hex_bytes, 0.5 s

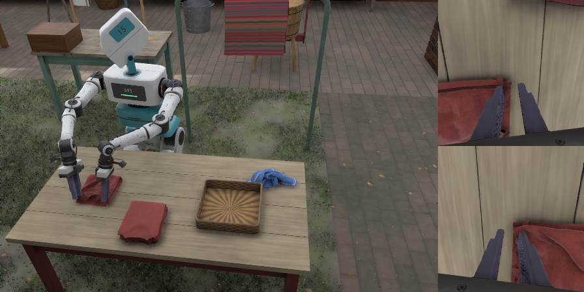R -734 1277 1315, 6 94 -32, 28 30 91, 24. L -591 1277 1293, -15 94 -29, 0 -30 -95, 25. Base. Camera 2106, -2 60 80, 100 3 0

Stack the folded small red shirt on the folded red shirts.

81575E5AD7F58057F4A938068A75B18187FA802AAA800800800
